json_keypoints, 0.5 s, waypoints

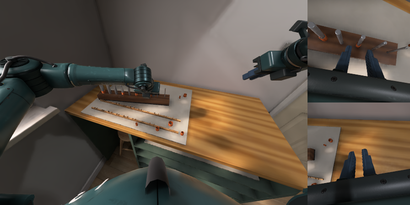R 473 -349 232, 64 0 -76, 0 -100 0, 15. L 556 34 82, 61 -7 -79, -10 -99 0, 31. Base. Head 1 42. Camera 113 2 417, 74 2 -67, 3 -100 0
{"right": {"points": [395.8, -349.2, 324.0, 473.0, -331.6, 232.2, 473.2, -366.8, 232.3]}, "left": {"points": [482.5, 42.2, 176.3, 553.2, 8.8, 81.7, 558.4, 59.9, 81.5]}, "base": [0.0, 0.0, 0.000], "head": [0.026, 0.733]}

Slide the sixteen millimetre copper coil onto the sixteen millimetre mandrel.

{"right": {"points": [395.4, -349.4, 324.1, 472.6, -331.8, 232.3, 472.7, -367.0, 232.4]}, "left": {"points": [365.4, 31.6, 201.4, 423.2, -8.1, 100.7, 433.9, 42.1, 100.2]}, "base": [0.0, 0.2, 0.000]}
